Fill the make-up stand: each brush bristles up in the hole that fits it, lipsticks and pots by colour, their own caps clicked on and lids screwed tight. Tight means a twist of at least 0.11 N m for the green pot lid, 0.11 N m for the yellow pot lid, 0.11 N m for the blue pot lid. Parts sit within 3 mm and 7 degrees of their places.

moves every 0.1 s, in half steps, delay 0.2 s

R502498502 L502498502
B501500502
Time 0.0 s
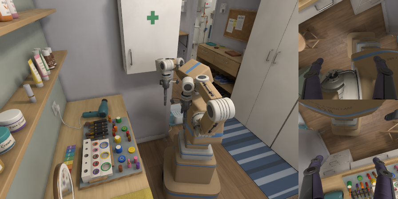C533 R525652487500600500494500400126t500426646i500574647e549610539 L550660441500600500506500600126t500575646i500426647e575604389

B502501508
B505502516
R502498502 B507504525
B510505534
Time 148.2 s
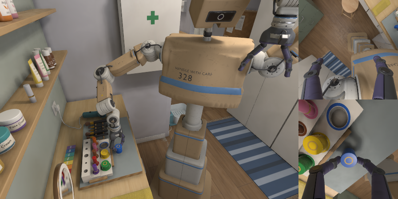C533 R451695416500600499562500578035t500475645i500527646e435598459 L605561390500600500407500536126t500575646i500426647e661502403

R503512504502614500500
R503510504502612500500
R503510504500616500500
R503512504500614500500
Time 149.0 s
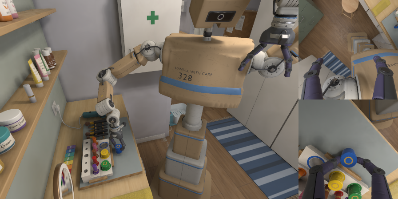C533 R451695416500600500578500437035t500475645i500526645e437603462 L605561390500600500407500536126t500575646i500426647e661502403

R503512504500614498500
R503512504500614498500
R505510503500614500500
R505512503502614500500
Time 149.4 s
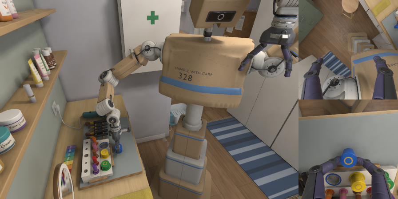C533 R451696416500600500510500400035t500474645i500526645e439606464 L605561390500600500407500536126t500575646i500426647e661502403

R505512503502614500500
R503512506500608500500
R503512508500568500500
R501512506500530500500
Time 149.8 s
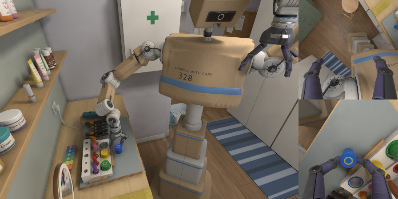C533 R451696416500600500444500417035t500475645i500526645e441609465 L605561390500600500407500536126t500575646i500426647e661502403

hold
hold
R499494506502494500500t500529488i500459480e491488497
R493474509502484500500t500525491i500463485e479472497
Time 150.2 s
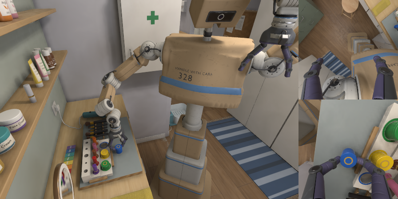C533 R451696416500600500416500445035t500475645i500526645e442610465 L605561390500600500407500536126t500575646i500426647e661502403

R476460512500466500500t500522492i500467487e468450501
R456450517500446500500t500519494i500471490e459432507
R435458523500430500500t500515496i500477493e462426512
R421472527502424500500e473444519
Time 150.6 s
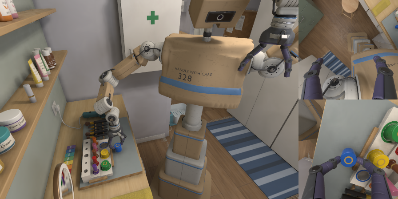C533 R449692417500600500424500435036t500474645i500527646e438605465 L604560390500600500407500536126t500575646i500426647e661502403

R421486527502428500500e483462519
R431496524500438500500
R452506516500460500500
R473514510500480500500
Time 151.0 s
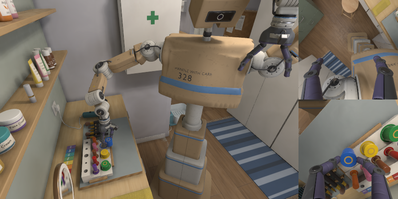C533 R434686422500600501465501406036t500474646i500527646e432593469 L604560390500600500407500536126t500575646i500426647e661502403

R491510506
R498502502
hold
hold
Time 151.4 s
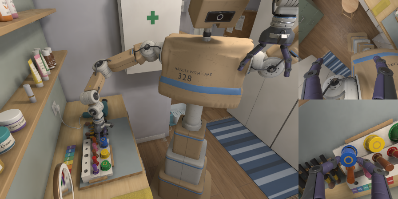C533 R427689425500600501484501401036t500474646i500527646e431592470 L604560390500600500407500536126t500575646i500426647e661502403

hold
hold
R504504497
R503512495
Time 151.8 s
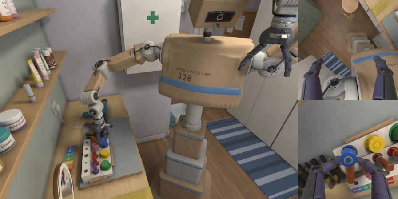C533 R427689425500600501484501401036t500474646i500527646e431592470 L604560390500600500407500536126t500575646i500426647e661502403

R504518497
R504520499
R502512502
R502502502
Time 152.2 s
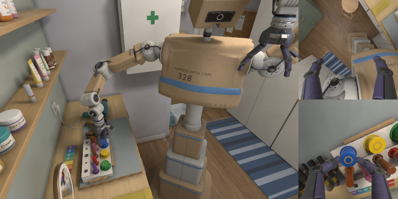C533 R427691424500600501484500401036t500474646i500527646e432593469 L604560390500600500407500536126t500575646i500426647e661502403

hold
hold
Rt500514496i500479493
Rt500506499i500490498
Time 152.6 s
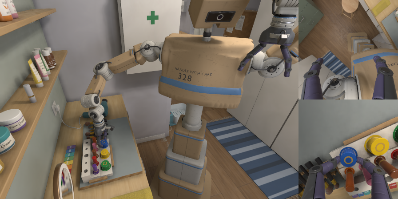C533 R427693424500600500484500401036t500474646i500527646e432594468 L604560390500600500407500536126t500575646i500426647e661502403

Rt500499500i500501500
Rt500498500i500503500
Rt500496500i500505500
Rt500493500i500507500
Ri500505500
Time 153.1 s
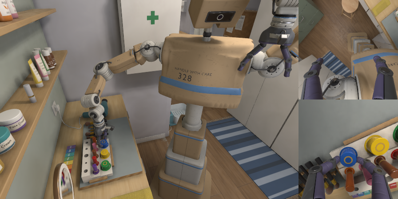C533 R427693424500600500484500401039t500472646i500528646e432594468 L604560390500600500407500536126t500575646i500426647e661502403

hold
Rt500499500
hold
hold
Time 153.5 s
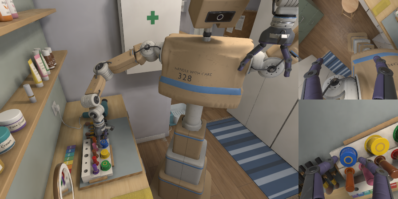C533 R427693424500600501484501401053t500465646i500534646e432594468 L604560390500600500407500536126t500575646i500426647e661502403

R502496500
hold
R502480500
R500458500t500502500i500498500
R498444498491512508500t500512500i500488500
R498444498480526515500t500504499i500495499
R498450498469542521500t500501500i500499500
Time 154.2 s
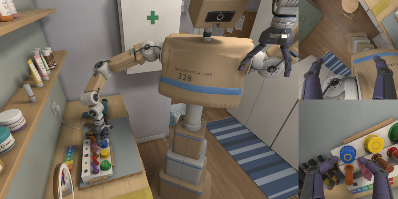C533 R427690423500600500484500401052t500465646i500534646e432593469 L604560390500600500407500536126t500575646i500426647e661502403

R497458496459550523500t500505500i500496500
R495466495453554522500t500504501i500496501
R495472493449552521500t500505500
R494478491444548515500i500498500
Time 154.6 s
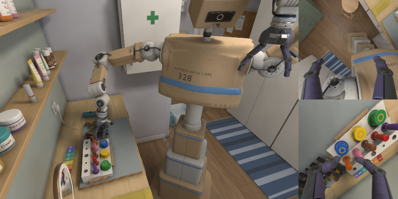C533 R425679422481596480456473414037t500473646i500527646e430585481 L604560390500600500407500536126t500575646i500426647e661502403

R494480491441548514500t500509498i500489497
R488480490439546510500t500502499i500497499
R484482488437542508500t500499500i500500501
R480486489444534507500
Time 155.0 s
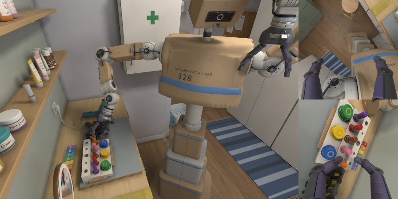C533 R423675419460580456436441451023t500480645i500520645e431579490 L604560390500600500407500536126t500575646i500426647e661502403

R480490491454526506500i500502501
R487494492470516505500
R495496497487506504500
hold
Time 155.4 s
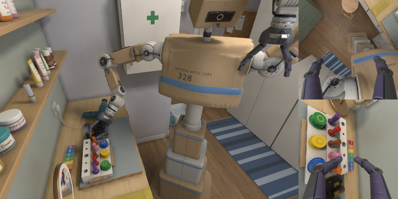C533 R419672416448562442431429487028t500477646i500522647e434589492 L604560390500600500407500536126t500575646i500426647e661502403

hold
hold
hold
hold
R502498500
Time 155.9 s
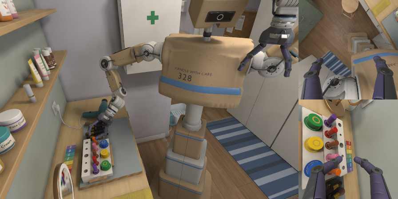C533 R418672416445558440431428493029t500477646i500522647e435592493 L604560390500600500407500536126t500575646i500426647e661502403

hold
R504498499
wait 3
Re505504507
Re511510520
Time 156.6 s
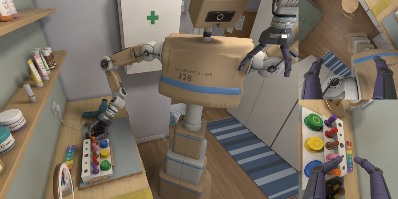C533 R418672416445558440432428493029t500477646i500522647e435592492 L604560390500600500407500536126t500575646i500426647e661502403

Re517514528
Re521518531
Re526522534
Re531526538
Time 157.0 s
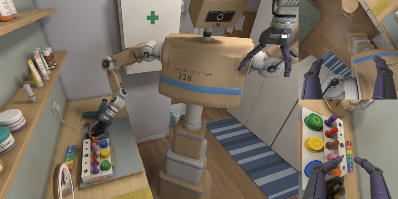C533 R418672416445558440431428492029t500477646i500522647e437594496 L604560390500600500407500536126t500575646i500426647e661502403

Re537530539
Re545534539
Re553540538
Re563546538
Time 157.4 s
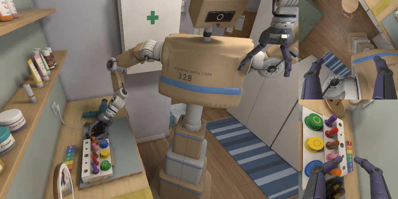C533 R418672416445558440431428492029t500477646i500522647e443599503 L604560390500600500407500536126t500575646i500426647e661502403

Re573552535
Re579554525
Re582556517
Re586556506
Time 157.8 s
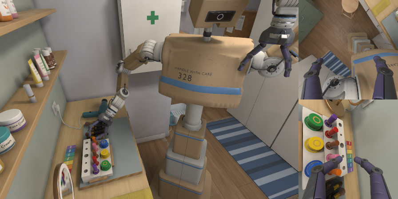C533 R418672416445558440431428492029t500477646i500522647e456608511 L604560390500600500407500536126t500575646i500426647e661501403

Re588556496
Re592556483
Re588554471
Re585548460
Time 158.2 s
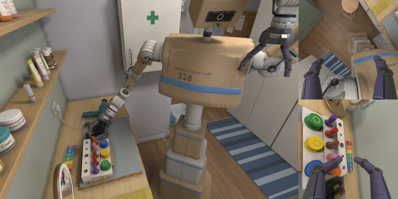C533 R418672416445558440432428492029t500477646i500522647e473620512 L604560390500600500407500536126t500575646i500426647e661501403

Re577542453
Re549526466
hold
hold
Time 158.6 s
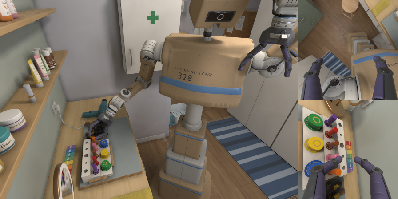C533 R418672416445558440432427493029t500477646i500522647e491630505 L604560390500600500407500536126t500575646i500426647e661501403

hold
R494500515501510496500
R488502528502522489500
R483506543503538481500
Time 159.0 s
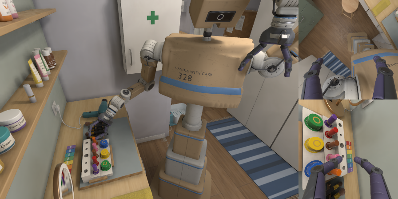C533 R418672416445558440432427493029t500477646i500522647e493631503 L604560390500600500407500536126t500575646i500426647e661502403

R477510557506552475500
R472514565507558470500
R471516570507560468500
R466518575507560466500
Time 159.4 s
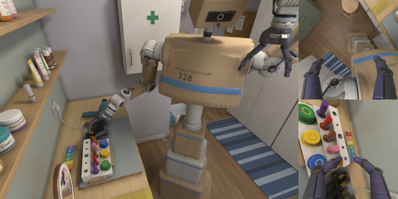C533 R415674424440566456423436509029t500477646i500522647e496633500 L604560390500600500407500536126t500575646i500426647e661502403

R462518579504560465500
R459518584502558463500
R458518588502558461500
R458518588499556460500
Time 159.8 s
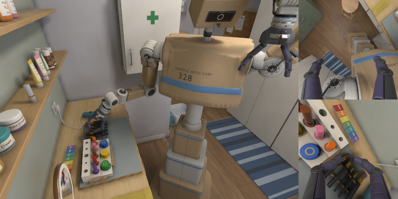C533 R408678440444581483420454539029t500477646i500522647e495636489 L604560390500600500407500536126t500575646i500426647e661502403

R456518590497556458500
R456520590497556458500
R457520586497554458500
R464518577495552460500
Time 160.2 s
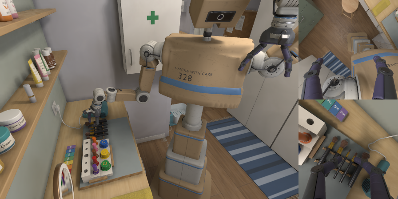C533 R400684458467594499432477570029t500477646i500522647e484637473 L604561390500600500407500536126t500575646i500426647e661502403

R471516559496548464500
R484512537497536472500
R493506519499526480500
hold
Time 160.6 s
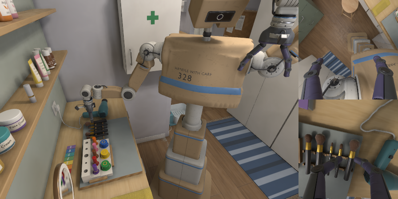C533 R393689473496600503458496591029t500477646i500522647e464629472 L604560390500600500407500536126t500575646i500426647e661502403

R502498502500504498500
hold
hold
hold
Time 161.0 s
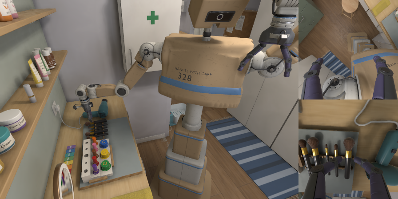C533 R392690475505600502469500595029t500477646i500522647e457625473 L604560390500600500407500536126t500575646i500426647e661502403

hold
R500496502
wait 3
R502514502
R504530501
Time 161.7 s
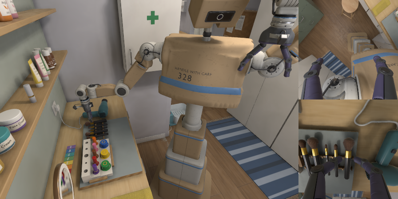C533 R392690475505600501469500595029t500477646i500522647e457625473 L604560390500600500407500536126t500575646i500426647e661502403

R504536501
R504532501
R505520503
hold
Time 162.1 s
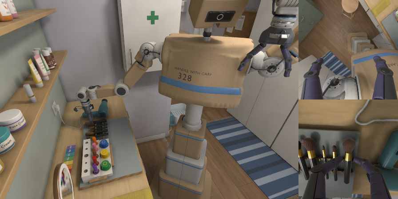C533 R392695475505600501469500595029t500477646i500522647e456624473 L604560390500600500407500536126t500575646i500426647e661502403

hold
Rt500504500i500495500
R502496500
Rt500504500i500495500
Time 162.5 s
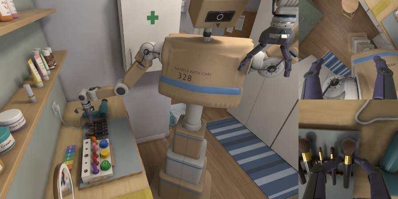C533 R392698476505600501469500595029t500477646i500522647e456624473 L604560390500600500407500536126t500575646i500426647e661502403

Rt500504501i500495500
Rt500504501
Rt500503499i500494498
Rt500508496i500485494
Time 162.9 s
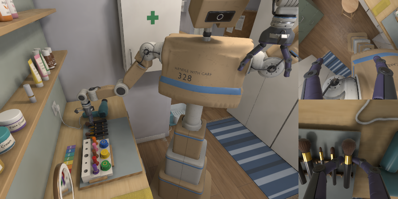C533 R392698476505600502469500595019t500481646i500517647e456624473 L604560390500600500407500536126t500575646i500426647e661502403

Rt500512493i500479490
Rt500514494i500479490
Rt500514494i500479490
Ri500479490
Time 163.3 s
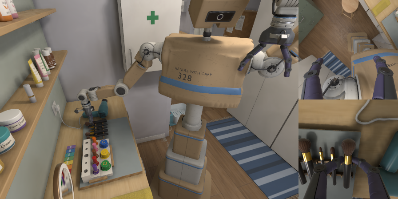C533 R392698476505600501469500595016t500483646i500515646e456624473 L604560390500600500407500536126t500575646i500426647e661502403

Rt500514494
hold
R502492502
R502474502
R502456500500500502500
R503452491498500512500
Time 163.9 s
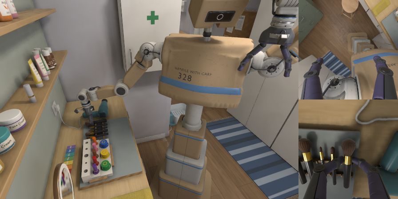C533 R392698476505600501469500595015t500483645i500515646e456624473 L604560390500600500407500536126t500575646i500426647e661502403

R507458479496500527500
R510458450495502543500
R509454421495502554500
R508452399491500558500
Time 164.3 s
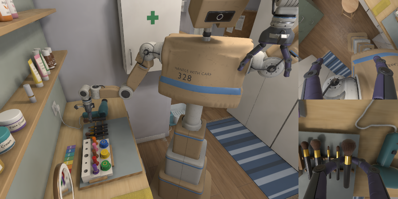C533 R392689473492600500469497595015t500483645i500515646e463629472 L604560390500600500407500536126t500575646i500426647e661502403

R506450390492500560500
R503446386490498560500e565514550
R504444388487496557500e530502572
R508446389485496555500e502494562
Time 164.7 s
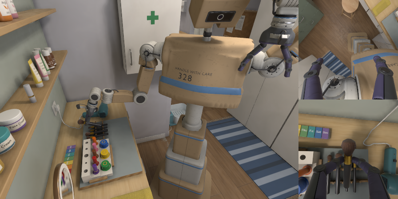C533 R392679452453588496472489596015t500483645i500515646e483637470 L604561390500600500407500536126t500575646i500426647e661502403

R516448390483494554500
R527454394482494552500
R539460392480494552500
R551470394478494550500
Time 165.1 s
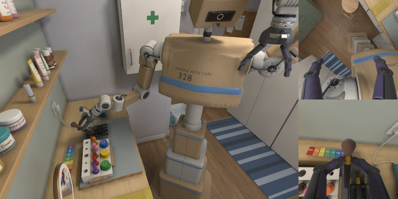C533 R393668429424563486473489596015t500483645i500515646e485637482 L604560390500600500407500536126t500575646i500426647e661501403

R560482399478494548500
R565496412477494544500
R563506425477494542500
R544510450480494536500
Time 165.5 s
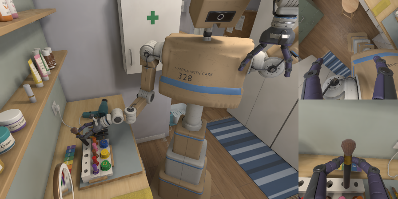C533 R401662410409536477473493596015t500483645i500515646e493639473 L604561390500600500407500536126t500575646i500426647e661502403

R524508476486494527500
R509504492492496515500
hold
hold
